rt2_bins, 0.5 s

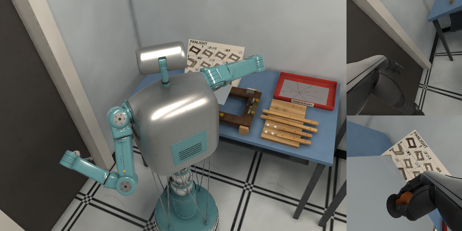R 359 -398 186, 3 -7 -100, 83 -56 6, 13, tips 14 33 123, 24 59 126, 6 62 126. L 151 490 196, 0 0 -100, -100 0 0, 96, tips 15 12 123, 21 -106 124, 4 -106 125. Base. Camera -871 332 1401, 65 -25 -72, -45 -89 -9

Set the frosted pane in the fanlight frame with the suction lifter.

0 74 71 127 128 128 128 255 128 128 128 128 128 128 128 128 128 128 128 128 128 128 128 0 128 128 128 128 128 128 128 128 128 128 128 128
